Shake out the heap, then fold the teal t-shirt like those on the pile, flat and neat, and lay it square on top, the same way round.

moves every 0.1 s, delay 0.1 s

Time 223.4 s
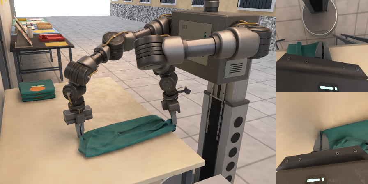C521 R439645485504600502588496548004e472554528 L545640508519598509519505402002e510545452

L497503508496481498500
L498503507496481498500
L498504507496481498500e499503508
L498503507497482499500e499502506
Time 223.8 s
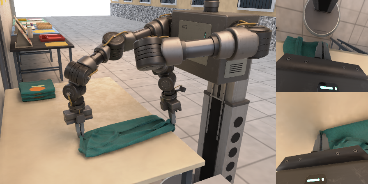C521 R439645485504600502588496548004e472554528 L544641511519598508544499410002e510547455

L498502504498488499500e500502504
Le500500501
L499500500
hold
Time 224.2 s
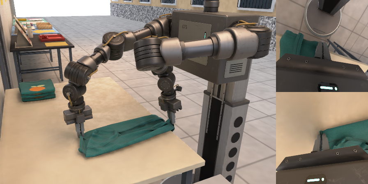C521 R439645485504600502588496548004e472554528 L543642513519598508556496417002e510547456

hold
hold
L502501495501502499500
L503503491502505499500
L504504489503507498500
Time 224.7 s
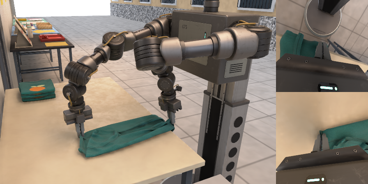C521 R439645485504600502588496548004e472554528 L544642512520598509554496416002e510547454

L504503490503507498524
L502501493
hold
hold
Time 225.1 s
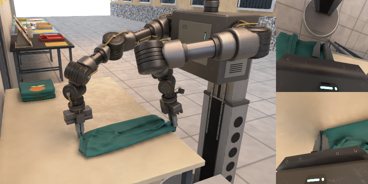C521 R439645485504600502588496548004e472554528 L545643509522597510548498412026e511548450

hold
L498495499
L497490498
L496487498
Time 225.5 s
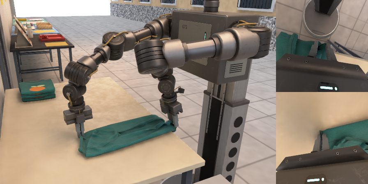C521 R439645485504600502588496548004e472554528 L544641508522597510548498412026e511546450

L496487498
L496487499
L496488498500501500500
L493492495
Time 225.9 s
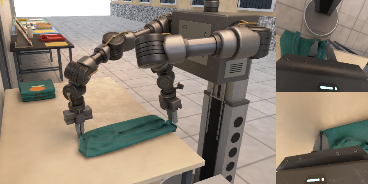C521 R439645485504600502588496548004e472554528 L543636508522597510548498412026e511541448

L489496492500500500500
L487499491
L487499491
L487499491
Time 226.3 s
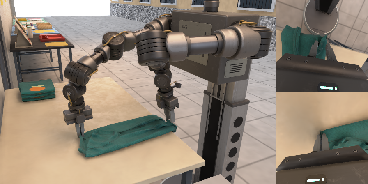C521 R439645485504600502588496548004e472554528 L538635504522597510548498412026e512539444

L488499492
L492499494
hold
hold
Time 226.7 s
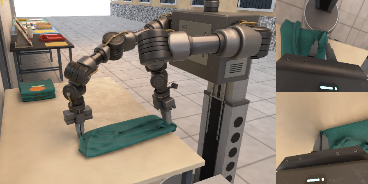C521 R439645485504600502588496548004e472554528 L535634502522597510548498412026e513538441

hold
L501502496500500500492
L503503492500500500484
L504504490
L504504490500500500489
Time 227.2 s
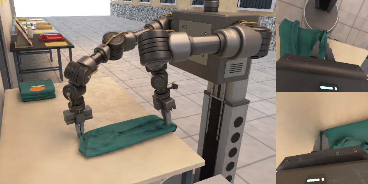C521 R439645485504600502588496548004e472554528 L536635500522597510548498412010e514539439

L503504490
L503504491
L502508495
L502512499
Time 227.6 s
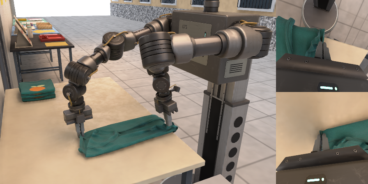C521 R439645485504600502588496548004e472554528 L538637496522597510548498412001e515541436

L501515501e499510504
L500515501
L498510505
L497505509
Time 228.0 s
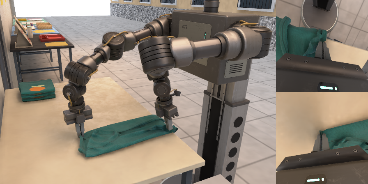C521 R439645485504600502588496548004e472554528 L538642497522597510548498412001e514545438

L496502511
L495501511
L495501511
L495502511
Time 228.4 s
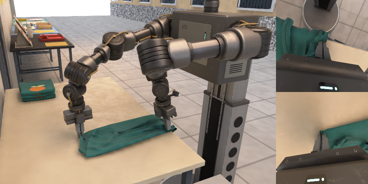C521 R439645485504600502588496548004e472554528 L536643501522597510548498412001e513545442

L495502512
L495502512
L496501511
L496501511
